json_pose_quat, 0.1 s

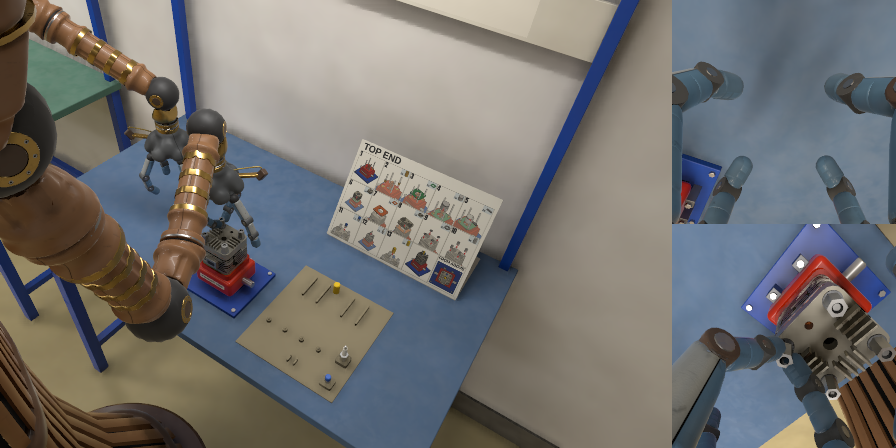R 496 124 182, 6 2 -100, -96 -26 -6, 3, tips 0 -12 177, 115 0 177, 0 11 176, -116 0 177. L 499 396 115, 0 0 -100, -1 100 0, 101, tips 0 60 179, 61 0 179, 0 -60 179, -60 0 179. Base. Camera 73 -745 1108, 49 52 -69, 78 -62 9
{"right": {"position": [0.496, 0.124, 0.182], "rotation": [0.025, -0.794, 0.607, -0.018], "gripper": 0.003, "thumb": [0.000, -0.012, 0.177], "index": [0.115, 0.000, 0.177], "middle": [0.000, 0.011, 0.176], "ring": [-0.116, 0.000, 0.177]}, "left": {"position": [0.499, 0.396, 0.115], "rotation": [0.002, 0.005, -1.000, 0.000], "gripper": 0.101, "thumb": [0.000, 0.060, 0.179], "index": [0.061, 0.000, 0.179], "middle": [0.000, -0.060, 0.179], "ring": [-0.060, 0.000, 0.179]}, "base": [0.000, 0.000, 0.000]}

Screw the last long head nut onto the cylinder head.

{"right": {"position": [0.497, 0.125, 0.182], "gripper": 0.000, "thumb": [0.000, -0.005, 0.173], "middle": [0.000, 0.000, 0.170], "ring": [-0.115, 0.000, 0.177]}, "left": {"index": [0.062, 0.000, 0.179]}}
